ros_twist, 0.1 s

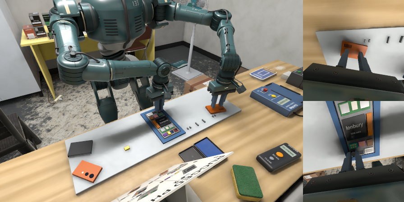R 381 26 38, -3 0 -100, 0 -100 0, 12. L 500 271 44, 0 0 -100, -28 -96 0, 29. Base. Camera 869 -296 533, -68 40 -61, 51 86 -1

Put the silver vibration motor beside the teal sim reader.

right_twist: {linear: {x: 0.002, y: -0.003, z: -0.016}, angular: {x: 0.00, y: 0.00, z: 0.00}}
right_gripper: {position: 0.008}
left_twist: {linear: {x: 0.000, y: 0.000, z: 0.000}, angular: {x: 0.00, y: 0.00, z: 0.00}}
left_gripper: {position: 0.069}
cmd_vel: {linear: {x: 0.000, y: 0.000}, angular: {z: 0.00}}
